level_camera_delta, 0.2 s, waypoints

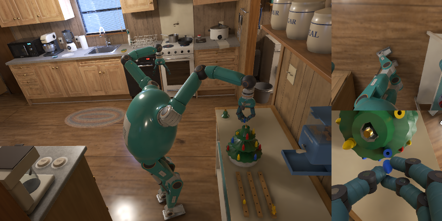R 377 739 1014, 0 100 0, -85 0 53, 0, tips 0 -9 145, 12 12 148, -12 -1 143. L -124 730 1826, 0 100 0, 99 0 -14, 126, tips 0 75 145, 12 -74 147, -12 -74 147. Base. Camera 1000, -6 53 85, 99 12 0

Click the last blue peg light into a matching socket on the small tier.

R500506500498500503500t500509496i500485494m500498499 L500500500
